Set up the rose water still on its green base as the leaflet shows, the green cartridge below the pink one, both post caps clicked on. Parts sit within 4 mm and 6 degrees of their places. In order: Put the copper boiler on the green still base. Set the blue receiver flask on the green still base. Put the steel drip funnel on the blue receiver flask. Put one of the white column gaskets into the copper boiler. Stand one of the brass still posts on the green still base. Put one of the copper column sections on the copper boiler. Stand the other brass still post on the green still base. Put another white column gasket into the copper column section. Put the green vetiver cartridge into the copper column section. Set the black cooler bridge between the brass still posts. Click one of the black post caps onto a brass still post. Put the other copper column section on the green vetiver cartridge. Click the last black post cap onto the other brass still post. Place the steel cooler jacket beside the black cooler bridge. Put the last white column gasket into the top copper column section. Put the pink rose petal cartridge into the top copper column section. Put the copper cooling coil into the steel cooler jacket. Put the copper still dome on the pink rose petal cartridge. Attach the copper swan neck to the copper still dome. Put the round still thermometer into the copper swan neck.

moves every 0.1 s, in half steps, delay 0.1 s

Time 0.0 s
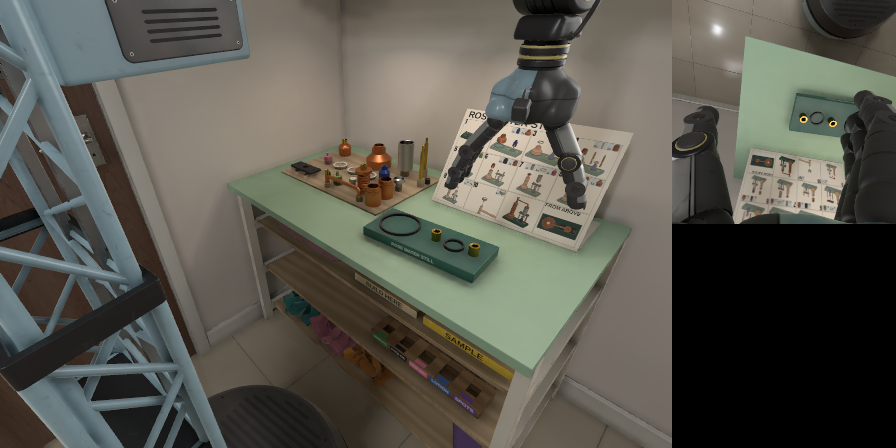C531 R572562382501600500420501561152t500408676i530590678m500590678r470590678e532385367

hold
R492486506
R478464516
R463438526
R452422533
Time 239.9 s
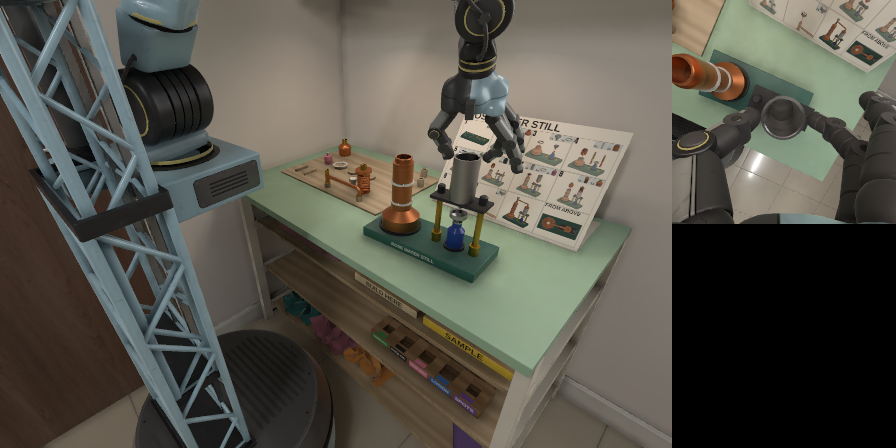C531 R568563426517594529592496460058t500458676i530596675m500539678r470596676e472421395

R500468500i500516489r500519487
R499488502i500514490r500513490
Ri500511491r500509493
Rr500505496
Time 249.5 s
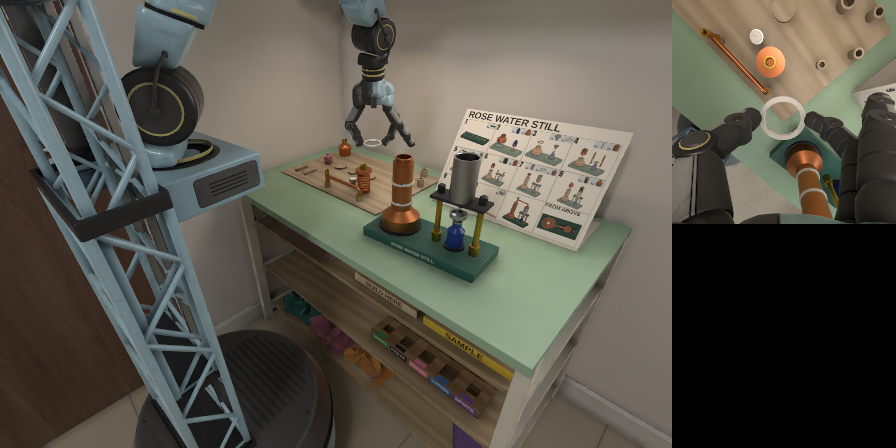C531 R526578500502598517600499495051t500460676i530603673m500535678r470608670e474419436

R534456397
R535460395
R537466393
R534482397
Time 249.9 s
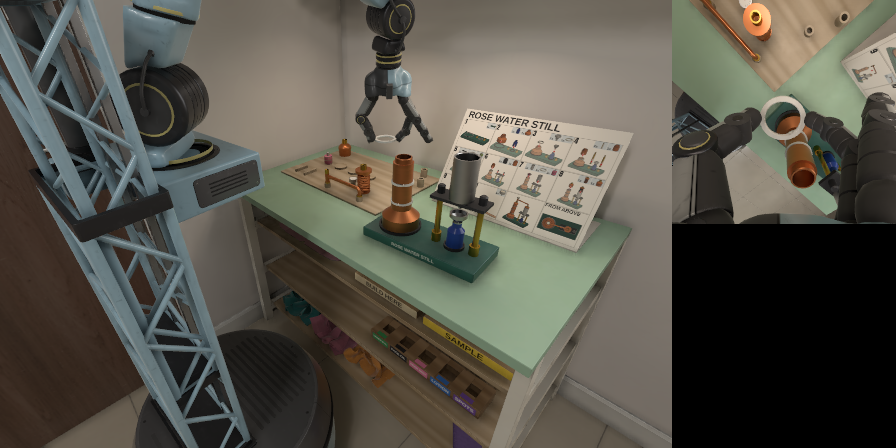C531 R533569479502598517600499495051t500460676i530603673m500535678r470608670e466415425

R530496406
R524506421
R519510440
R510508465
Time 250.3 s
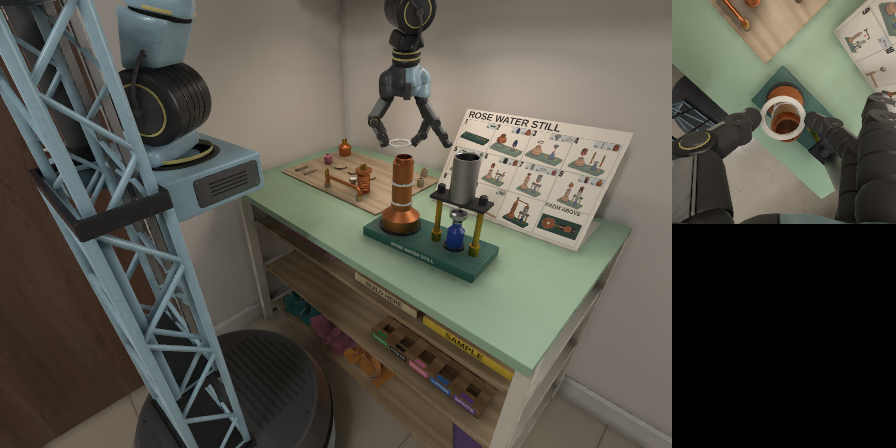C531 R539567460502598517600499495051t500460676i530603673m500535678r470608670e465414417

hold
hold
hold
hold
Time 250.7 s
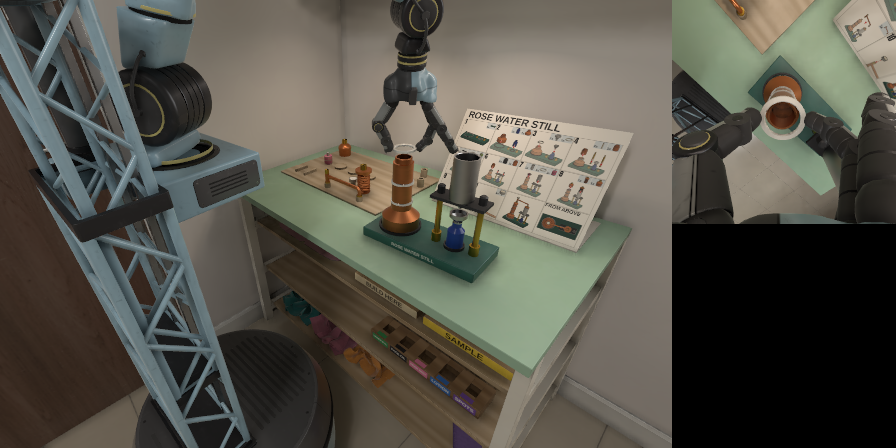C531 R540568456502599517600499495051t500460676i530603673m500535678r470608670e466415416

R498512496
R497522493
R499524494e520510490
R500518497
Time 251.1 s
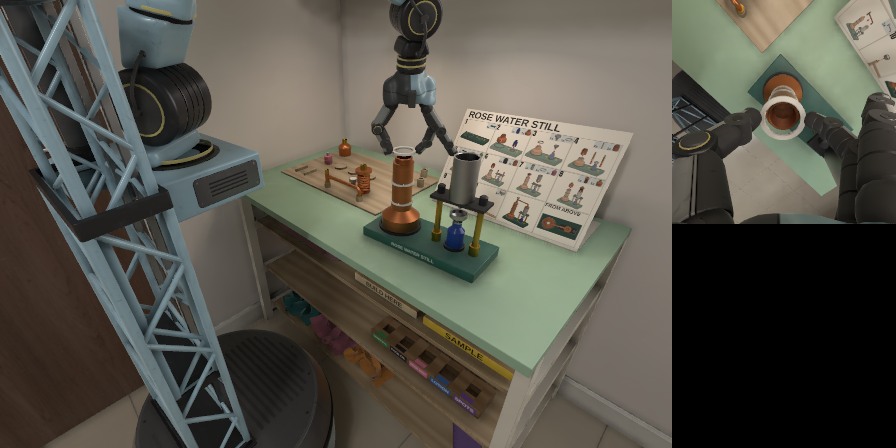C531 R540570455502599517600499495051t500460676i530603673m500535678r470608670e467415416

R498516499
R500516500
R500516500
R500514500
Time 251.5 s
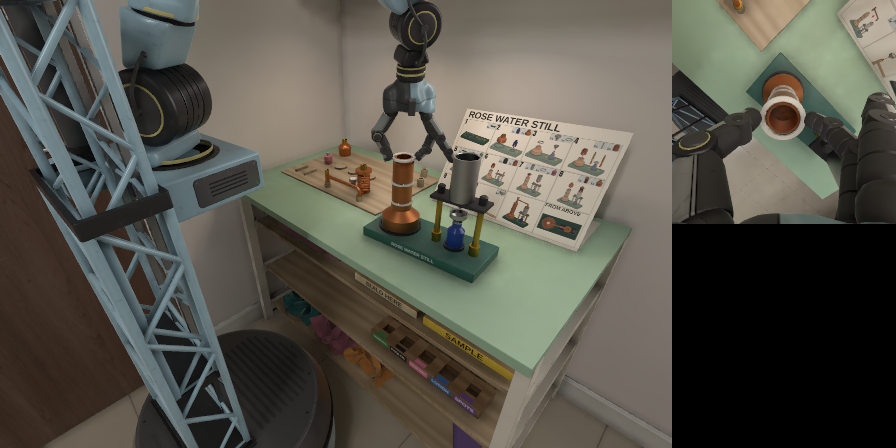C531 R540573455502599517600499495051t500460676i530603673m500535678r470608670e470417415

hold
R500504500
hold
hold
hold
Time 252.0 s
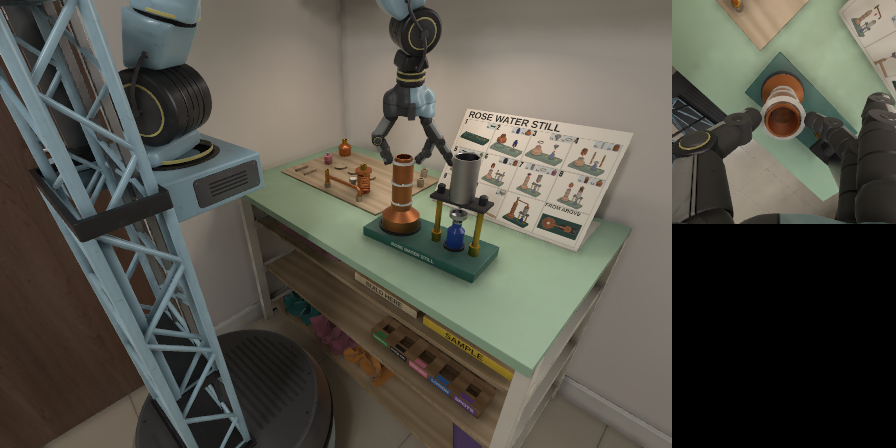C531 R540575455502599517600499495051t500460676i530603673m500535678r470608670e472418414

R500500500t500503500i500503498m500495499
R500498500t500501500i500501500m500499500
Rt500499500m500501500
R499498502
R499494502t500499500m500501500
R500490500t500498500m500501500r500501499
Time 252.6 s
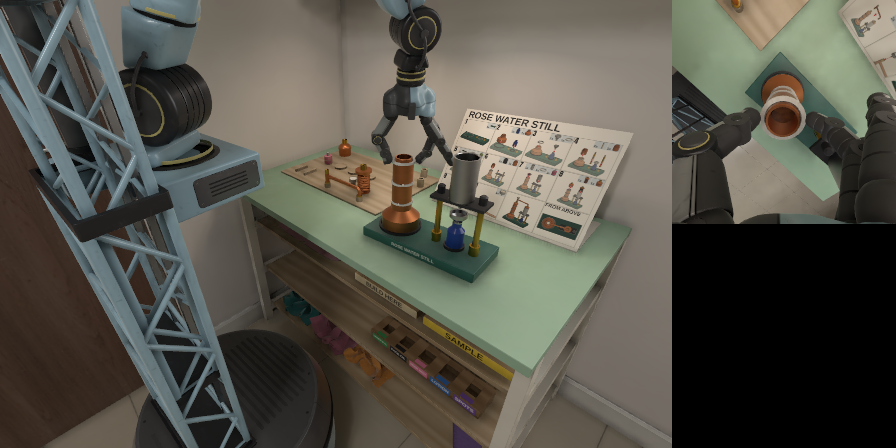C531 R540575455502599517600499495054t500459676i530603673m500537678r470608670e471418415

R500484500t500494500i500503499m500506500r500503498
R500480500t500492500i500512492m500509500r500510493
R500470500i500512492m500509500r500510492
R500466500t500496500i500508494r500511491
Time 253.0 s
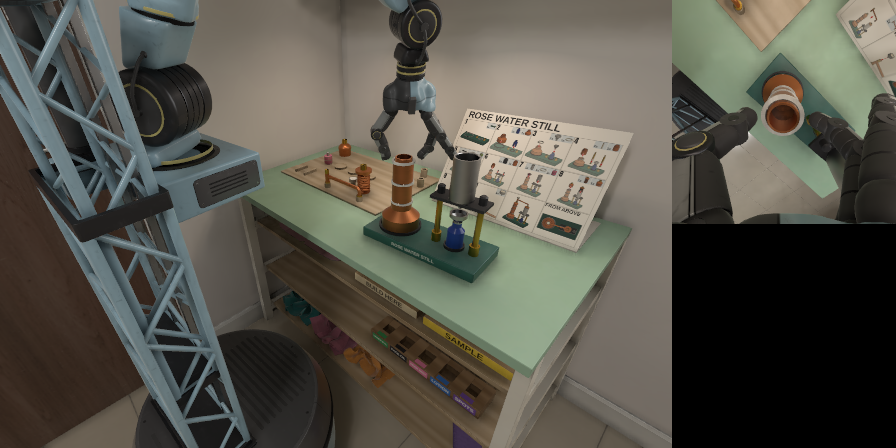C531 R540572455502599517600499495066t500454676i530610669m500543678r470614666e469416415

R500476500i500510492r500509492
R500490500i500509492m500501500r500508493
Rr500508493
Rr500503497
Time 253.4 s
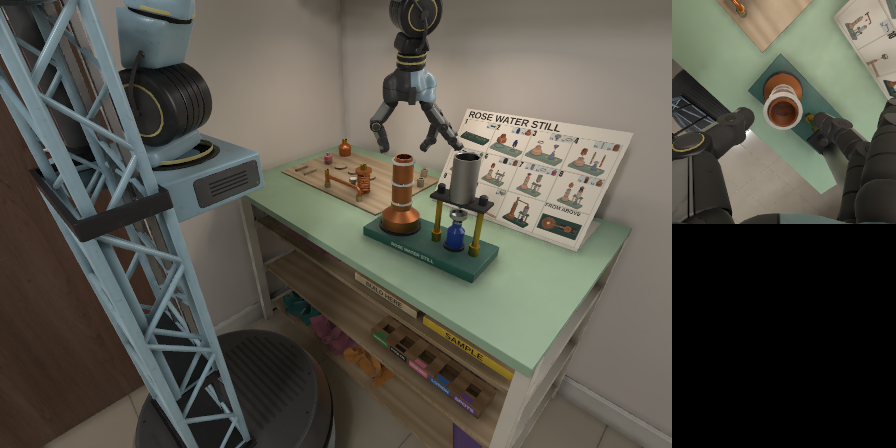C531 R540567455502599517600499495072t500451676i530619662m500546678r470619662e465415415

Ri500505496r500505496
R498498513t500504500i500507494m500496500r500503497
R492496539t500507500m500493500
R484494567t500510500m500490500r500504496
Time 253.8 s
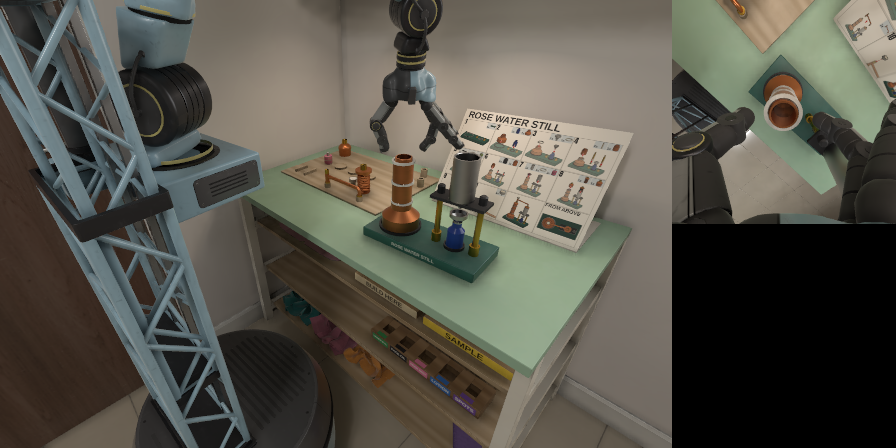C531 R540567456502599517600499495069t500453676i530622660m500545678r470621661e465415415

R476498589497502500500t500512500m500489500
R468506600496502499500t500512500m500488500
R462516608494500498500t500512500m500488500
R458522607t500512500m500488500
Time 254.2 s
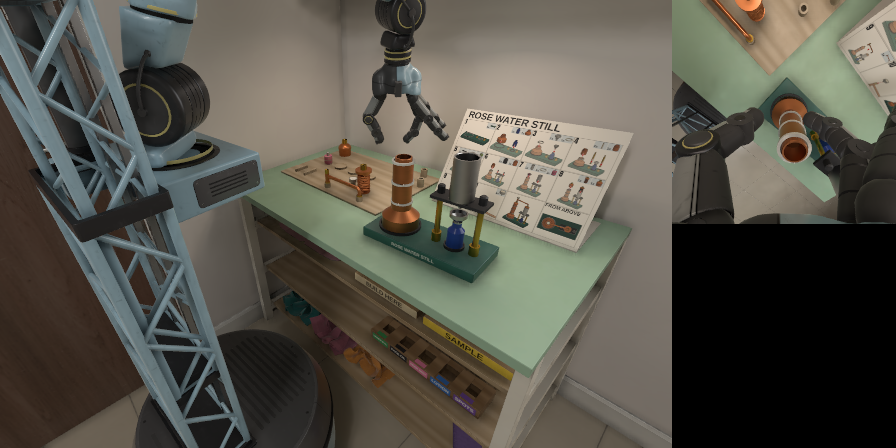C531 R535568474502599515600499494044t500465676i530623658m500532678r470620661e465415423

R458526603497500498500t500502499m500498499
R458528600497500498500t500505499i500499500m500494498r500503497e517512552
R458530600497500498500t500503500i500501499m500498500r500505496e522516552
R458530600497500498500t500505500m500496501e520518558
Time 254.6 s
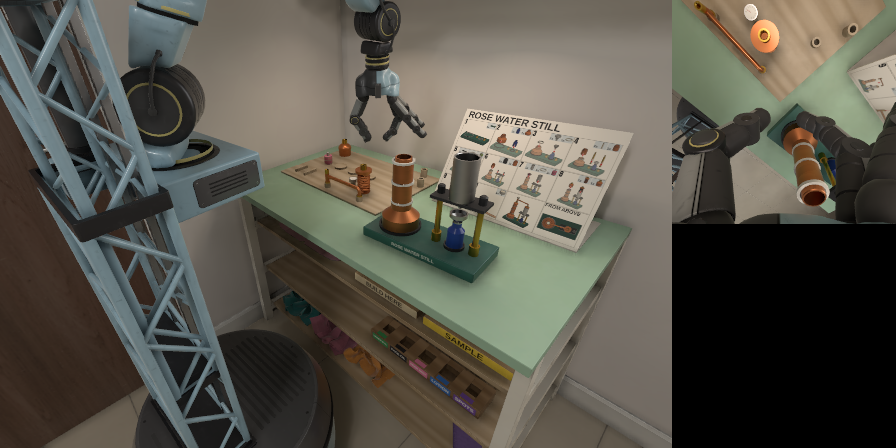C531 R526573495503599512600497494029t500472676i530622660m500524677r470620661e468417434

R456530599497500498500t500504500m500497501e516518568
R457530602497500498500t500502500m500498500r500503497e511520574
R458532600497500498500t500500501e508524579
R458534600497500498500t500500501m500499500r500502498e504526581
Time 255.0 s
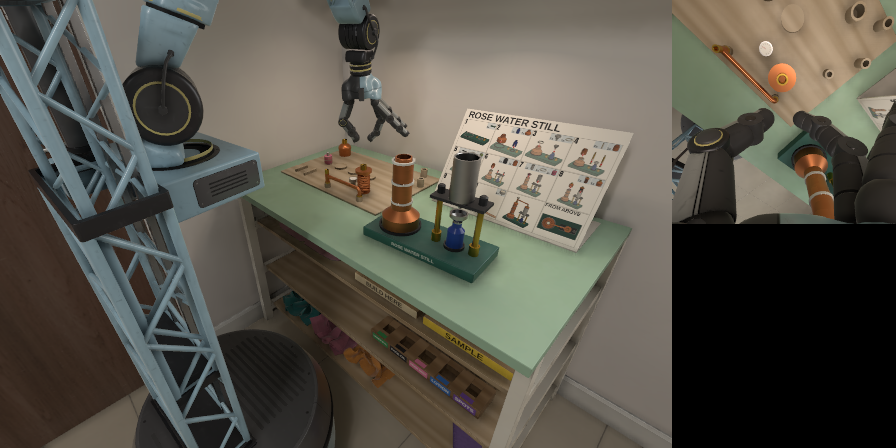C531 R518579516504600509600496494022t500476676i530622659m500521678r470622659e472421448

R460534601498500496500t500503499i500501499m500495498r500502498e501528584
R458534603498500496500t500502500i500502498m500499500r500503497e497532586
R457534605497500498500i500503497r500505496e493536589
R457534605495500497500e491540589
